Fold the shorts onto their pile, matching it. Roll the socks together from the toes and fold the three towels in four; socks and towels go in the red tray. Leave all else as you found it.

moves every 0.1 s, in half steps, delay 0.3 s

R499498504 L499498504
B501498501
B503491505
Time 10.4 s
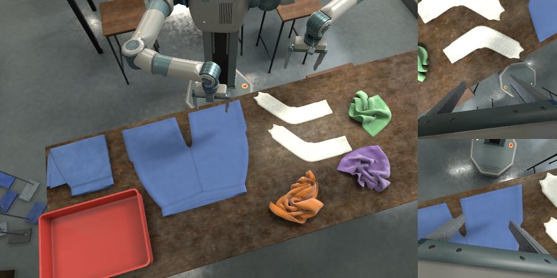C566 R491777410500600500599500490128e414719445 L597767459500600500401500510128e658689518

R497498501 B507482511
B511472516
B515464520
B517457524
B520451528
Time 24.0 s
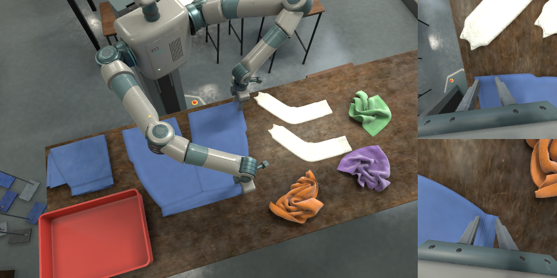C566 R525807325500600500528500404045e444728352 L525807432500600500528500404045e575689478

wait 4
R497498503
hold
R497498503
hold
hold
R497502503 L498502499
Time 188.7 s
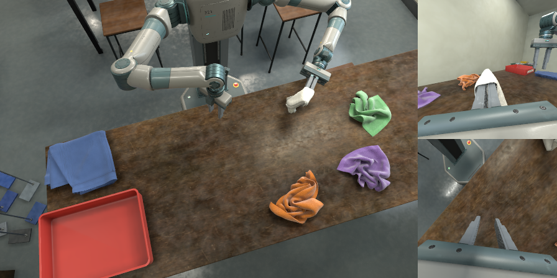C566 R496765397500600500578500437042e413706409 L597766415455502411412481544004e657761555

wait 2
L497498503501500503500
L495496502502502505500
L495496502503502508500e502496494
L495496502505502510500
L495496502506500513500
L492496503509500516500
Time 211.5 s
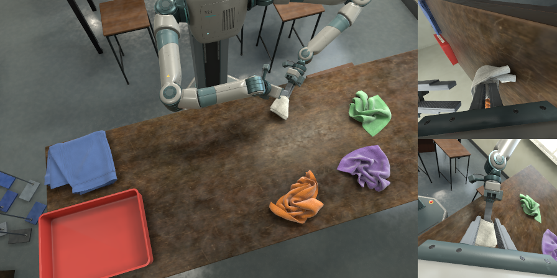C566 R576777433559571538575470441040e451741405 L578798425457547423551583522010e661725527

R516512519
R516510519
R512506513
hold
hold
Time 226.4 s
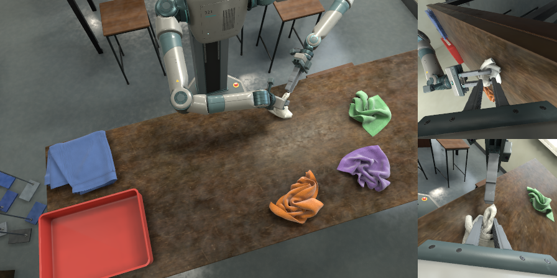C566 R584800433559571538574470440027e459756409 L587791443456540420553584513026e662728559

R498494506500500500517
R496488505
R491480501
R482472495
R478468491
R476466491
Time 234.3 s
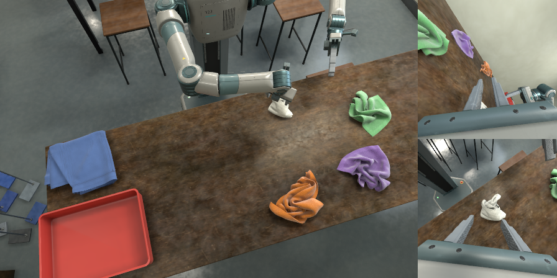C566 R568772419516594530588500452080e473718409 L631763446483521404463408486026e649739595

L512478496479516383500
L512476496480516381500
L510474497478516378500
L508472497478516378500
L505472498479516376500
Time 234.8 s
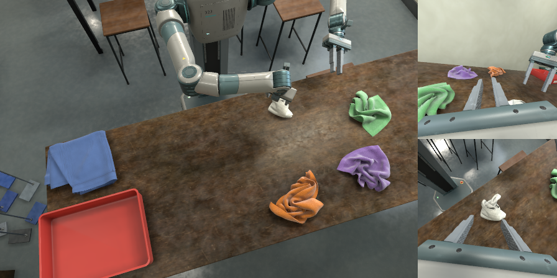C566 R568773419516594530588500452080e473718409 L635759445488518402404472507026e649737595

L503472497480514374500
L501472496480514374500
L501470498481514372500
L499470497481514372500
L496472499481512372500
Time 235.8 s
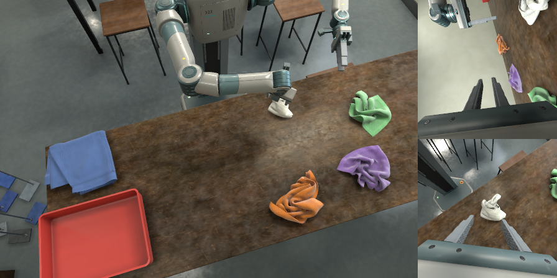C566 R568773419516594530588500452080e473718409 L637748443490508401516598506026e650734594

L489478500480510374500
L489480500481508377500
L489480500480508379500
L487482499480508379500
L487484499481508381500
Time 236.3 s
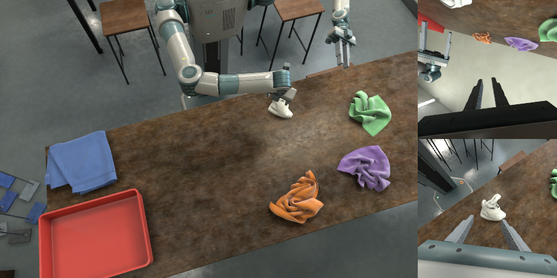C566 R568773419516594530588500452080e473718409 L636743442488504401592539490026e650733594

L489486500481506383500
L489486500482506386500
L489486500480506390500
L489488500482506392500
L489490500481504394500
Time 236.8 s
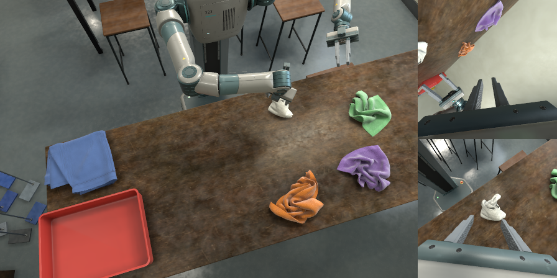C566 R568773419516594530588500452080e473718409 L634740442485502401584448486026e651732593

L489490500481504398500
L489492500482504401500
L490492498483504405500
L492494499484504408500
L494494500484504413500
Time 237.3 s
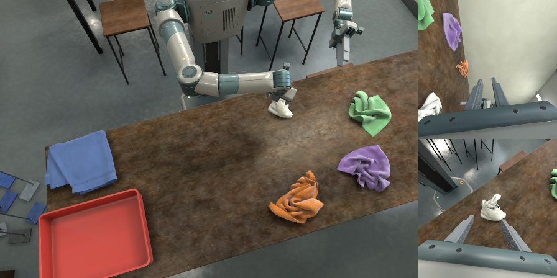C566 R568773419516594530588500452080e473718409 L633738442482502402516401495026e651731593

L494494500485502417500
L494494500485502421500
L494494500486502426500
L496494500488502431500
L496494500488502436500
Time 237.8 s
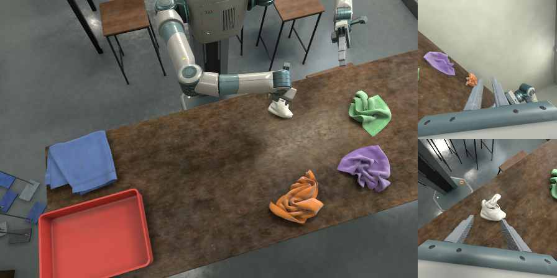C566 R568773419516594530588500452080e473718409 L632738441481503402448415507026e651730593

L496494500490502438500
L496494500490502443500
L496496500490502449500
L497496501492502454500
L497496501492502458500
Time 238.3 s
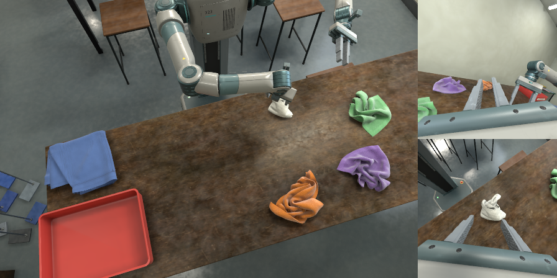C566 R568773419516594530588500452080e473718409 L632737441481503402413454515026e651731592

L497496501493502463500
L496496500494502470500
L497496501495500474500
L497496501495500479500
L497496501497500486500
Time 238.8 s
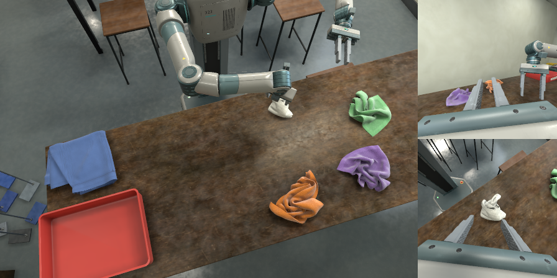C566 R568773419516594530588500452080e473718409 L632736441481504402403487519026e651729592

L497496501499500491500
L497498501500500496500
hold
hold
R513504516494512504491
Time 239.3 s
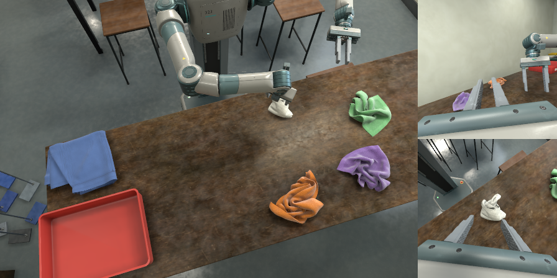C566 R568773419516594530588500452080e473718409 L632736441481504402402500519026e652729592

R528510532488524508482
R540514546484532513500
R544514547484534513473
R540516546484534513500
R539514543484534513479
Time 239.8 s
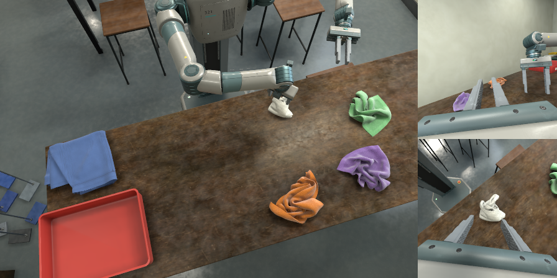C566 R571774422516596525583501444080e475717410 L632736441481504402402500519026e652729592

R538514545484534513500
R537514542484534513500
R526508532
R511502515494512504500
hold
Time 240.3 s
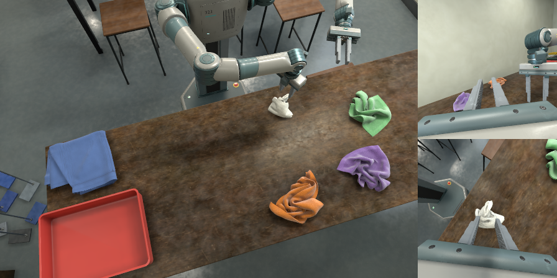C566 R581778432509599509565501424044e488710417 L632736441481504402402500519026e652729592

hold
hold
R502516507500502500500
R506534513499506502500
R509548514499510502500
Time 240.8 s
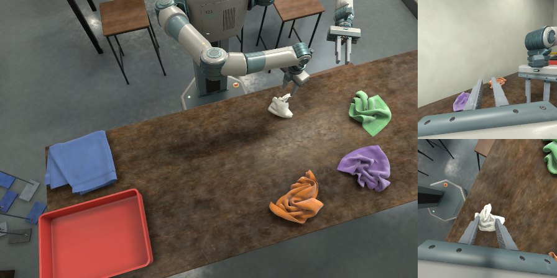C566 R584779435507600505559500419044e495708421 L632736441481504402402500519026e652729592

R509548514497512501500
R509548514497512501500
R508548514497510503500
R505542510
R502536507
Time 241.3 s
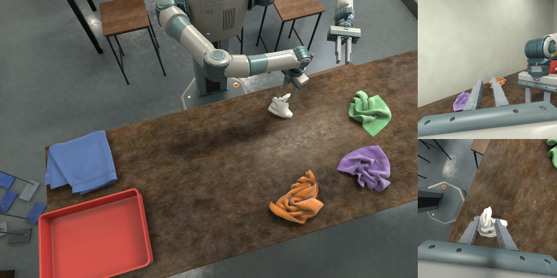C566 R586786437506600504554500416044e497712422 L632736441481504402402500519026e652729592

R497532501
R496530500
R497530501
R497530501
R497532501
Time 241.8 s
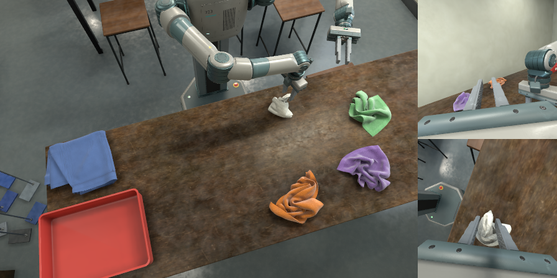C566 R587797439504600503551500414044e500717423 L632736441481504402402500519026e652729592

R497528501
R497518501
hold
hold
hold
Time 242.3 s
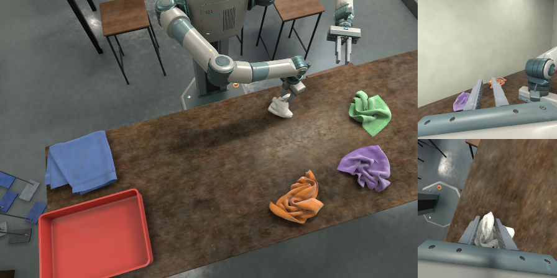C566 R587804439504600503551500414044e501721423 L632736441481504402402500519026e652729592

hold
hold
R497498501500502500489
hold
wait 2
R497498501500498500489
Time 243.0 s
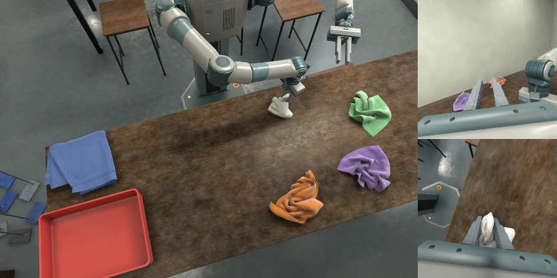C566 R587804439505600503550500413033e501722423 L632736441481504402402500519026e652729592

hold
R497496503500500500497
R497496503500500500490
hold
R497498501500500500497
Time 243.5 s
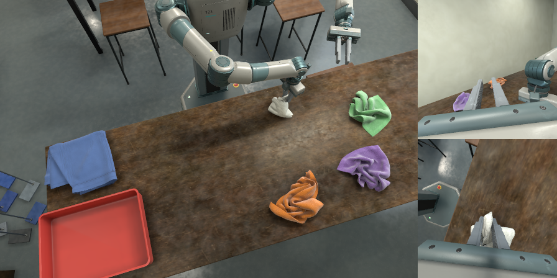C566 R587804438504600503551500414019e501722423 L632736441481504402402500519026e652729592

hold
hold
R497496501500500500495
R497496501501500498495
hold
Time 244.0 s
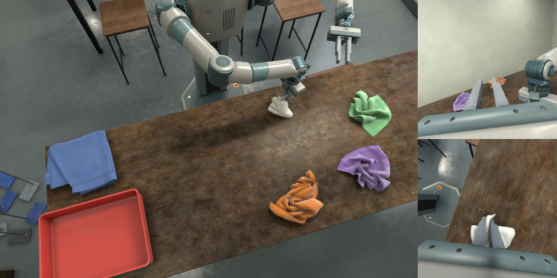C566 R587804439504600503550500414009e501722423 L632736441481504402402500519026e652729592

hold
hold
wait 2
R498478499
R497460497
R495446496
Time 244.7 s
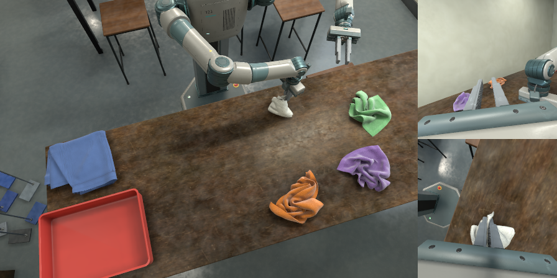C566 R587804439505600503550500414005e501722422 L632736441481504402402500519026e652729592

R495446496
R495446496
R498446495
R496444494
R496446494
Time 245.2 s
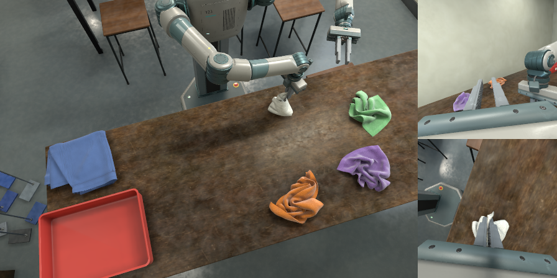C566 R587795438505600503550500414005e500718422 L632736441481504402402500519026e652729592

R490448492
R487450489
R484452485
R483452483
R483452483
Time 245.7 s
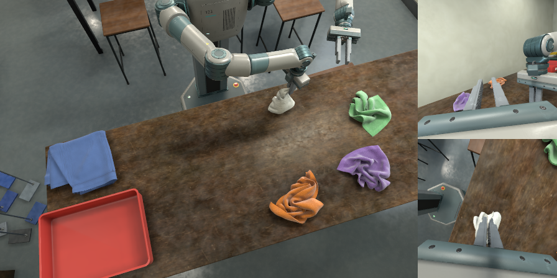C566 R586784436505600503550500414005e498711422 L632736441481504402402500519026e652729592

R483452483
R483452483
R482452485
R483452483
R483452483
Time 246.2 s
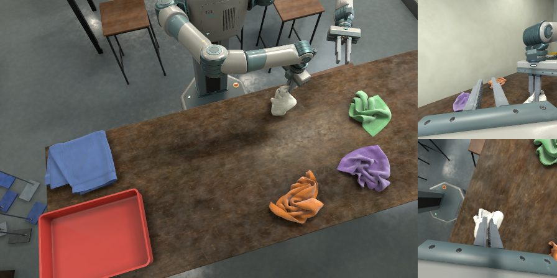C566 R583773432505600503550500414005e495705421 L632736441481504402402500519026e652729592

R485452483
R484456485
R488468491
R493482495497500501500
R496494500
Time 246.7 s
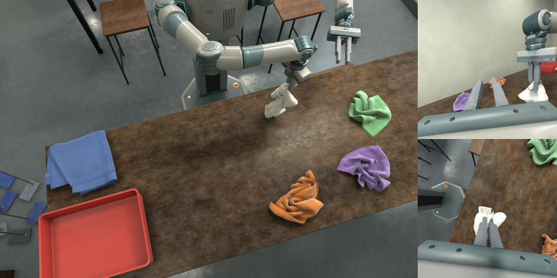C566 R580763428505600503550500414005e491700421 L632736441481504402402500519026e652729592

hold
hold
hold
hold
hold
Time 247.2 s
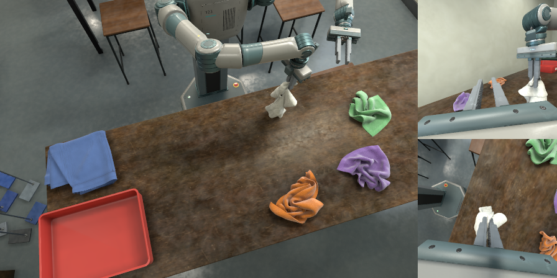C566 R579760427504600502550500414005e491698421 L632736441481504402402500519026e652729592

hold
hold
hold
hold
hold
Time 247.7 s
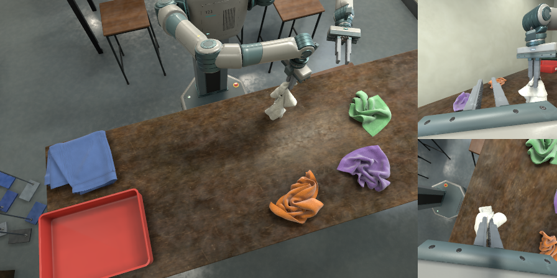C566 R579760426504600502550500414005e491698421 L632736441481504402402500519026e652729592

hold
hold
hold
hold
hold
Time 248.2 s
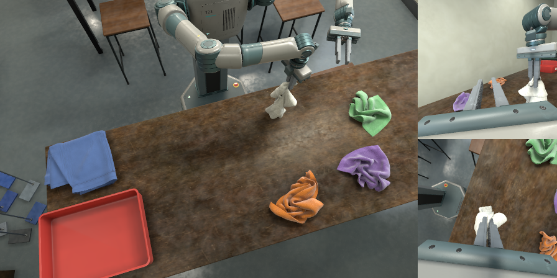C566 R579760426504600502550500414005e491698421 L632736441481504402402500519026e652729592

hold
hold
hold
hold
hold
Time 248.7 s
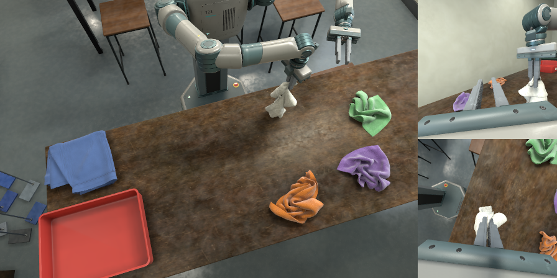C566 R579760426504600502550500414005e491698421 L632736441481504402402500519026e652729592

hold
hold
hold
hold
hold
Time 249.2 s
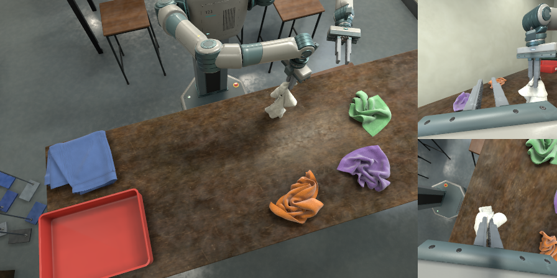C566 R579760426504600502550500414005e491698421 L632736441481504402402500519026e652729592

hold
hold
hold
hold
hold
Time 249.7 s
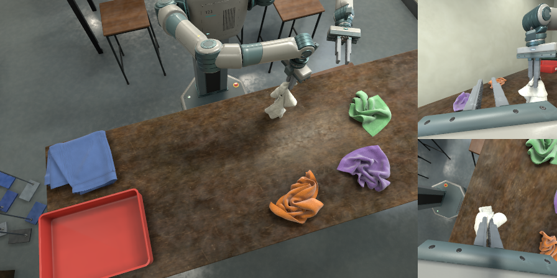C566 R579760426504600502550500414005e491698421 L632736441481504402402500519026e652729592

hold
R488466493
R478434485e487464506
R471408480e479450509
R469404481 L495496502
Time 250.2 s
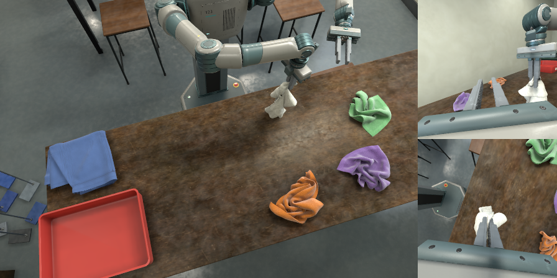C566 R579760426504600502550500414005e491698421 L632736441481504402402500519026e652729592

R469406481
R469406480
R471406480
R469406480500500500500
R469406480
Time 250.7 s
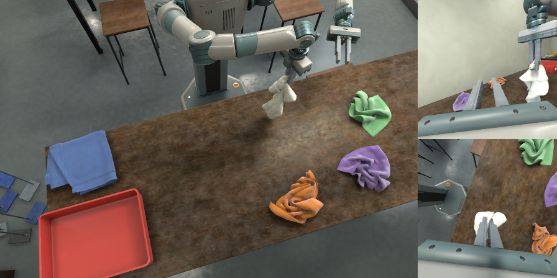C566 R573740422505600502550500414005e486688422 L632736441481504402402500519026e652729592

R469406480
R469408480e500454528
R472412483e500446534
R478438489e502458529
Re504478517
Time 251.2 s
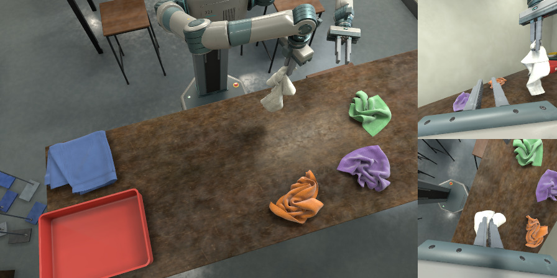C566 R567719417505600503550500414005e483678426 L632736441481504402402500519026e652729592

hold
hold
hold
hold
R497498503
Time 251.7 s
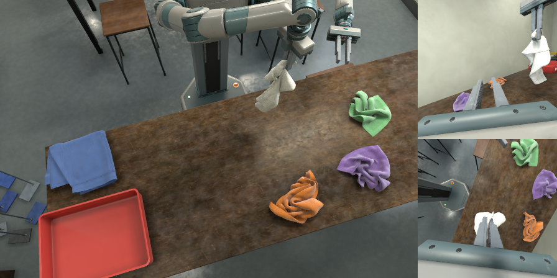C566 R564710414504600502550500414005e482670430 L632736441481504402402500519026e652729592

R497504503
R497570501
R498656499
R496684499
R496624500
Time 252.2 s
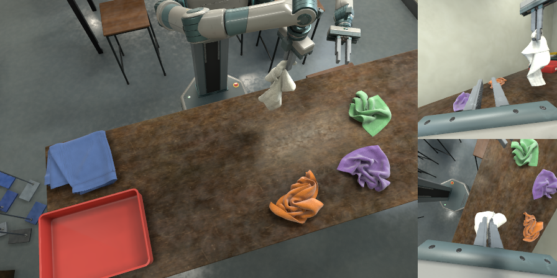C566 R564711415505600502550500414005e482670430 L632736441481504402402500519026e652729592

R497512503
R497394507
R497314507
R495304507
R494368504
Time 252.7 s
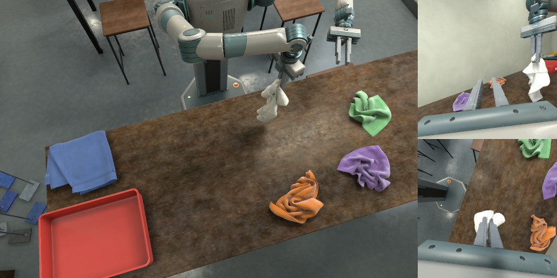C566 R564734414504600503550500413005e477683421 L632736440481504402402500519026e652729592

R496464500
R497582497e484532470
R496666494e464570439
R496700500e465588431
R494644504e479568453
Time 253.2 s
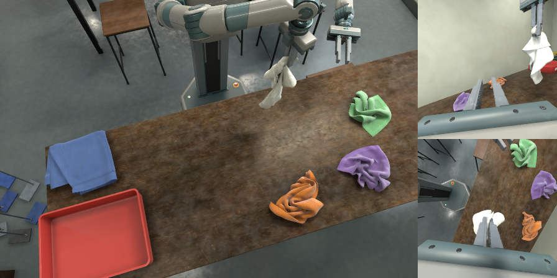C566 R565707415505600502550500414005e484669432 L632736441481504402402500519026e652729592

R497554507
R498424506
R499324504
R496316505
R495388507
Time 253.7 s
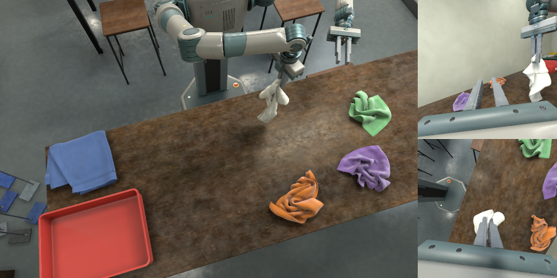C566 R564736414504600503550500414005e477682421 L632736440481504402402500519026e652729592

R495460502
hold
hold
R497500503
hold
